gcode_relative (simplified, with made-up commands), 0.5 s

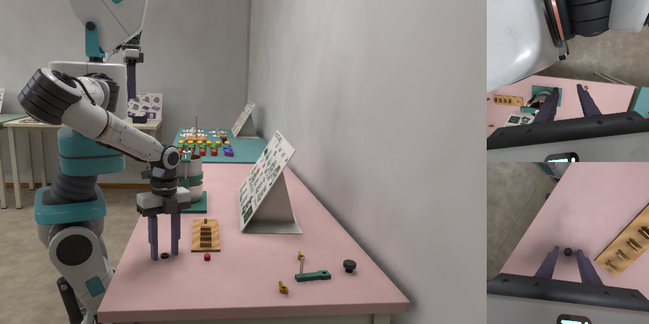R 172 -423 14, 0 0 -100, 99 16 0, 46. L 207 160 387, 0 1 -100, 10 99 1, 46. Base. Camera -62 -1310 474, 45 87 -23, 89 -45 4

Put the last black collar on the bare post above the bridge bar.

T1 G91 G1 X0.2 Y0.2 Z-0.4 A0.0 B0.0 C0.0 S9.8
